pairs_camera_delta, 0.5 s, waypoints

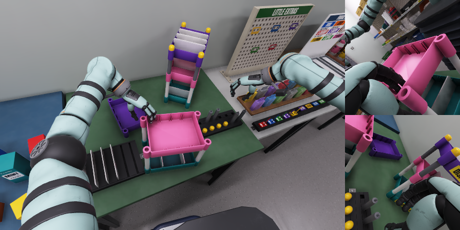R 269 -77 666, -10 61 79, -88 -42 21, 31, tips 13 17 105, 18 61 105, 3 61 105. L -106 14 595, 10 73 67, -96 -11 27, 45, tips 13 -12 105, 18 -70 106, 4 -69 105. Base. Camera 1437, 11 -61 -79

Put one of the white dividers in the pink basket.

R: position x=+0 y=+0 z=+0 grip=-1 thumb thumb_x=+0 thumb_y=+0 thumb_z=+0 index index_x=+0 index_y=+0 index_z=+0 middle middle_x=+0 middle_y=+0 middle_z=+0 | L: position x=-30 y=+5 z=-44 rotation rx=+2.5 ry=-6.6 rz=-4.3 grip=-23 thumb thumb_x=+0 thumb_y=-12 thumb_z=-1 index index_x=+0 index_y=+14 index_z=-1 middle middle_x=+0 middle_y=+11 middle_z=-1 | base forward=+0 left=+0 turn_left=+0.0
